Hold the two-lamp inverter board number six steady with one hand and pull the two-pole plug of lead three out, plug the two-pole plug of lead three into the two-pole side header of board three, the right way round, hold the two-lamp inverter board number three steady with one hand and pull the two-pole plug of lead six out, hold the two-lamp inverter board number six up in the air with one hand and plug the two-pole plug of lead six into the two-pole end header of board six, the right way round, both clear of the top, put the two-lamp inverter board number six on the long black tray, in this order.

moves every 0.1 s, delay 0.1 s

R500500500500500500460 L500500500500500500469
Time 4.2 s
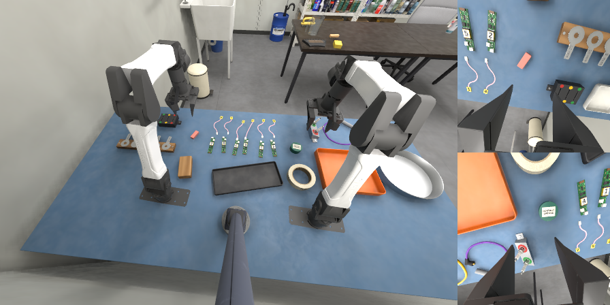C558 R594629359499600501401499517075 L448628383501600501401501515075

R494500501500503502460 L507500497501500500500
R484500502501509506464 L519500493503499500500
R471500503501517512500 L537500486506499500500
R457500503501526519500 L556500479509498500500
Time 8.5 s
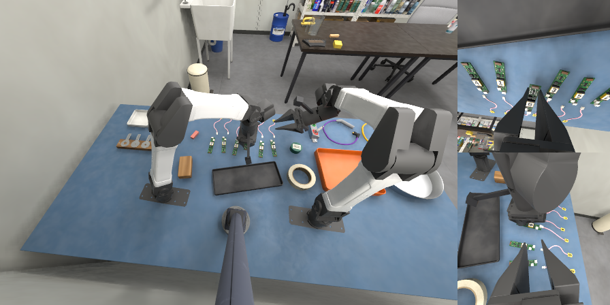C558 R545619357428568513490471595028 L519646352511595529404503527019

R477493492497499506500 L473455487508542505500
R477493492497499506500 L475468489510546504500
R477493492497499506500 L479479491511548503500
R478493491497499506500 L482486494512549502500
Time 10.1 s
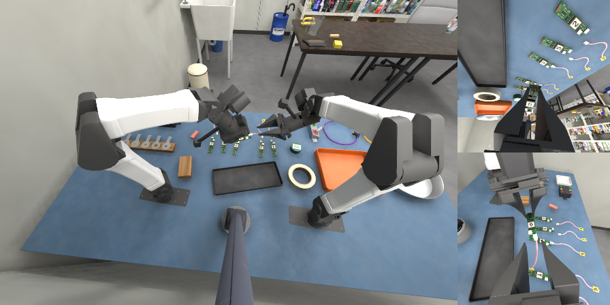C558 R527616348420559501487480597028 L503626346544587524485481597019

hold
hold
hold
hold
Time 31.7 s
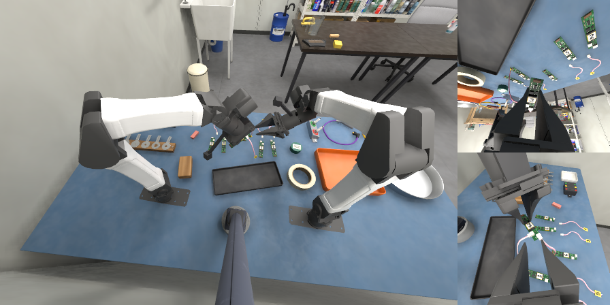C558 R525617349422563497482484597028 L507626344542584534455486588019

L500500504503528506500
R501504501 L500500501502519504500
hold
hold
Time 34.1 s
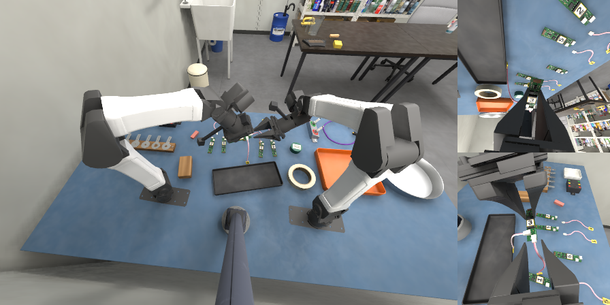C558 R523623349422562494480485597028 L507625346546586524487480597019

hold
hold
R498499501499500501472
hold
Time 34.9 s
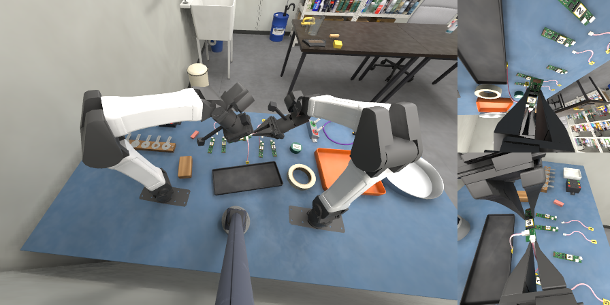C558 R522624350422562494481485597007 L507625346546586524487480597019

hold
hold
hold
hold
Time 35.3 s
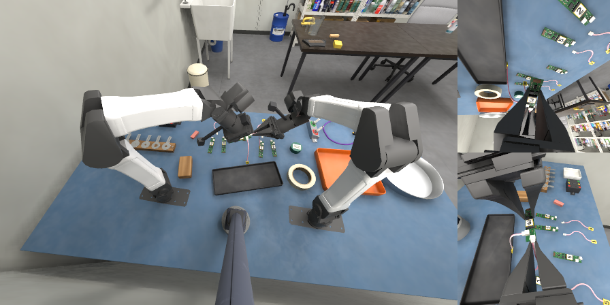C558 R522624350422562494481485597007 L507625346546586524487480597019

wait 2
R501499502500501501500 L486506494497501507500
R505499504501502499500 L473511490495500512500
R514494507502503495500 L469513489494499514500
R522488510504504490500 L468513488494499515500
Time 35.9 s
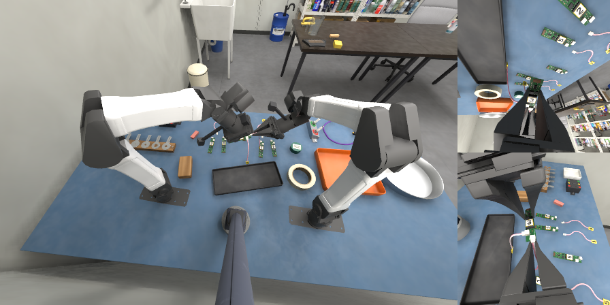C558 R523624350422562494481485597007 L506625346546586524487480597019

R531482512506505486500
R534480510506505484500 L474511488
R533484505504504482500
R530488501502503483500
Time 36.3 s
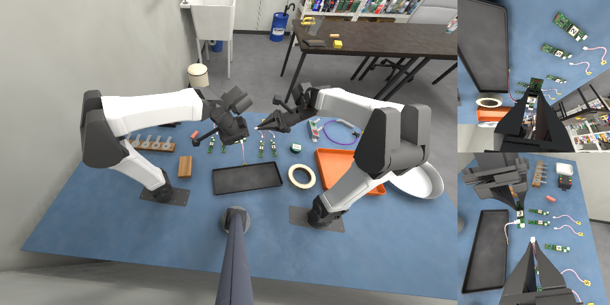C558 R529618355427568503485480597007 L500628344537591520488483598019

R523494498501502486500
hold
R509502494
hold
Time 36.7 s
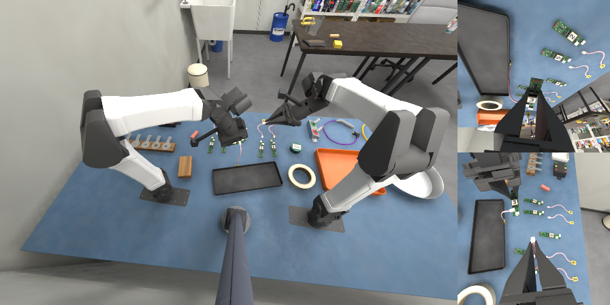C558 R536614356436577508486478597007 L499628343535592519488484598019

hold
hold
hold
hold
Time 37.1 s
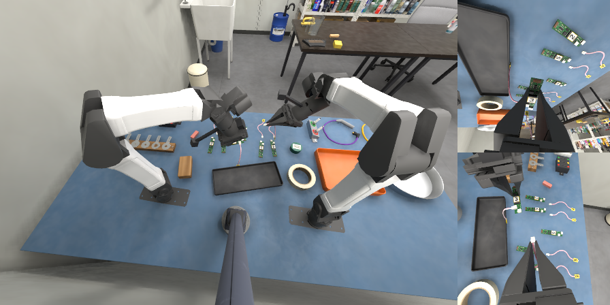C558 R537615355438578507485480597007 L499628343535592519488484598019

hold
hold
R502499500 L500500501499494501500
R503499501 L503499502498487501500
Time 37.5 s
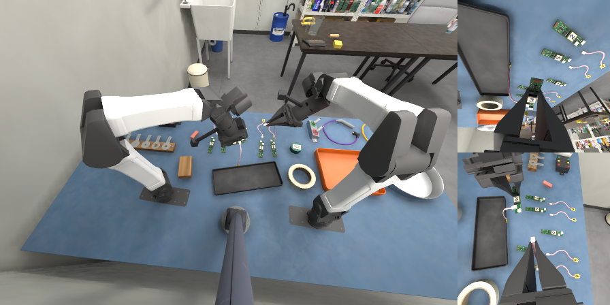C558 R537615355438578507485480597007 L499628343535592519488484598019

R504499501500500499500 L508497503497476500500
R505500501500501499500 L511495505495466499500
R505501501 L512495506494458499500
R505501501500501499500 L511495506493454499500
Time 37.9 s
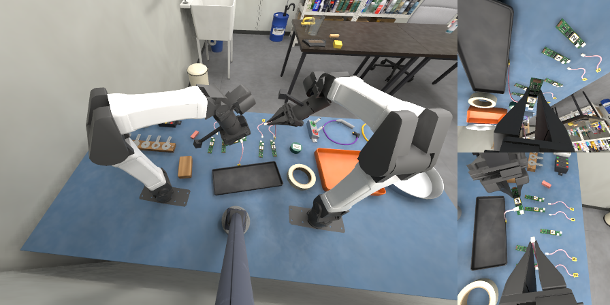C558 R537614356438578507486480597007 L502628344533592522476486596019

R505501501500501499500 L510497506493451499500
R506501501500501499500 L509498506492449499500
R506501501500501499500 L508501506492449499500
R506501501500501499500 L509504505492449499500
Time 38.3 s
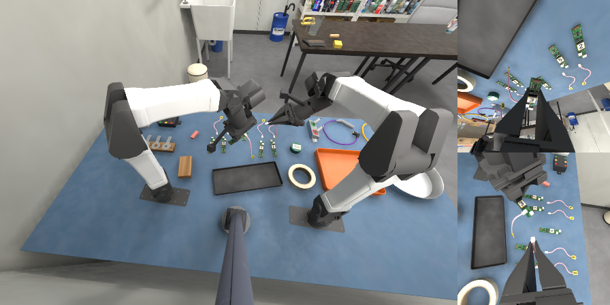C558 R538614357438578508487480597007 L507626347525593528440492580019

R505502501500501499500 L509514505493452499500
R505502501500501499500 L509526506493456498500
R506501501500501499500 L503546508
R506501501500501499500 L496561511496480498500
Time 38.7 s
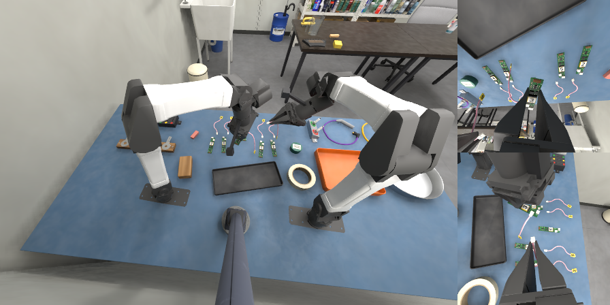C558 R540615357438578509489480597007 L510629349514595529412498548019

R506501501500501499500 L492567515
R505501501500501499500 L495562519
R505501501500501499500 L503548518
R505501501 L509533514
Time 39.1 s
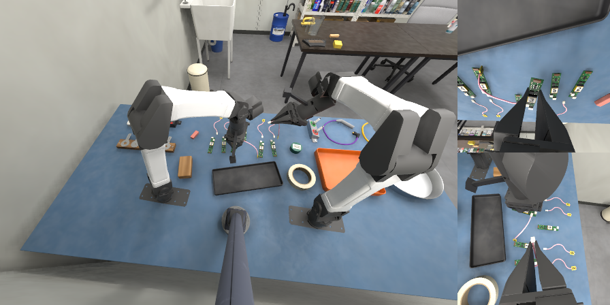C558 R541615358439578510490480597007 L505648350505597525405497532019

R504501501500501499500 L511520510
L511512507503502495521
L508507505
hold
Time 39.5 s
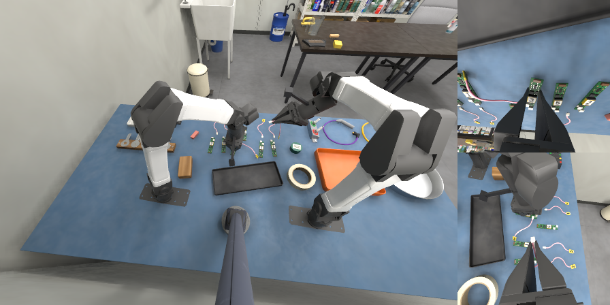C558 R542615358439578511491480598007 L505656353508596527405499531028

hold
hold
L502502500
hold
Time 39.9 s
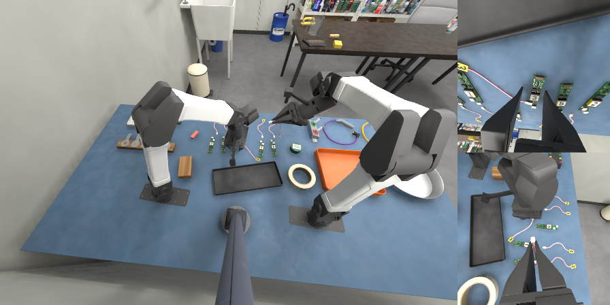C558 R542615358439578511491480598007 L507657354510595528405501532040

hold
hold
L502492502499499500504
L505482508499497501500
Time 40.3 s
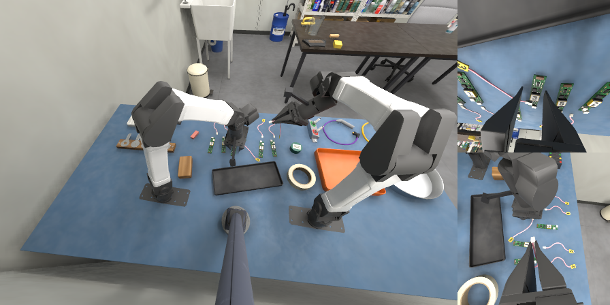C558 R542615358439578511491480598007 L507657354510595528405501532040

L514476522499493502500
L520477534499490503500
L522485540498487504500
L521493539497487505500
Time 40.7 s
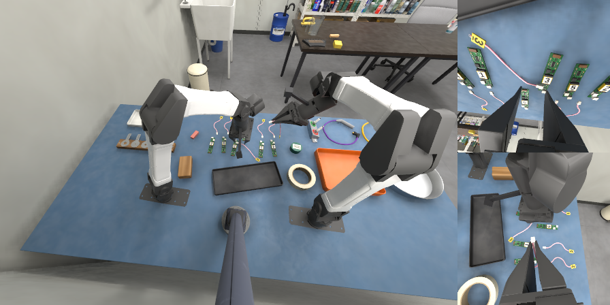C558 R542615358439578511491480598007 L514650362511595530404502527044

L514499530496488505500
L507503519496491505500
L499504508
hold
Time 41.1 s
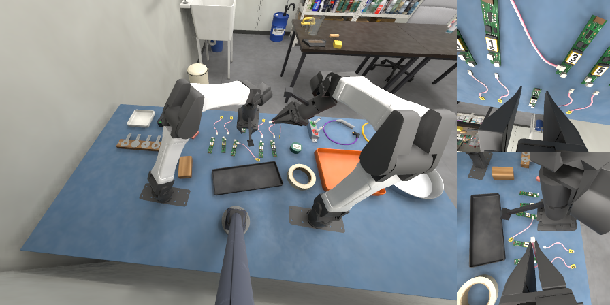C558 R542615358439578511491480598007 L521649373507595530402502517044

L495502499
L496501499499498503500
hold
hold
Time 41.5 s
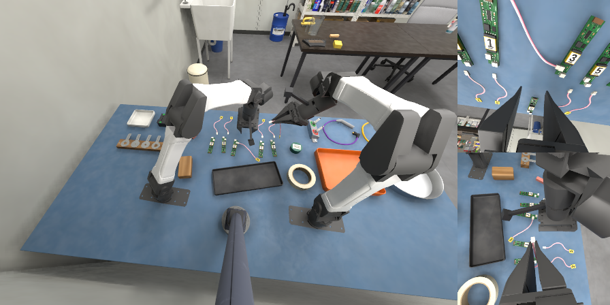C558 R542615358439578511491480598007 L520649373504596528401500516044

L498501507499500501500
L498501515498501500500
L499501529498502500500
L498501539498504500500
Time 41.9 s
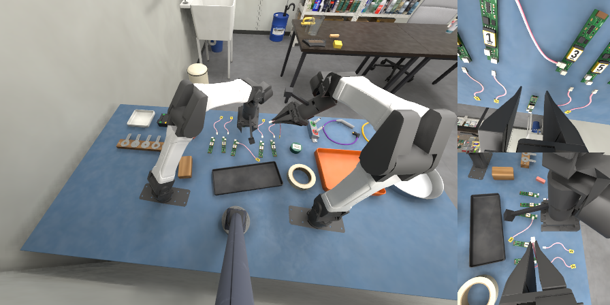C558 R542615358439578511491480598007 L520649376504596528401500515044

L497501542
L495502538497505502500
L494502527
L493503516
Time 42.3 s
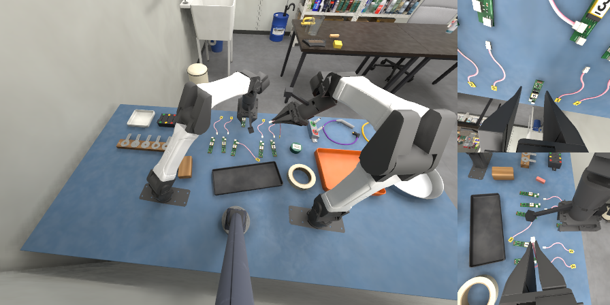C558 R542615358439578511491480598007 L521648390506595530401502516044

L492503505
hold
hold
hold
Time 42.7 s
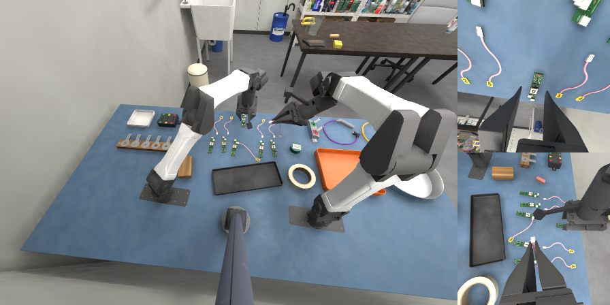C558 R542615358439578511491480598007 L520649394505596528402500518044

L497512499499502500500
L497521502500503499500
L498525503
L502519508
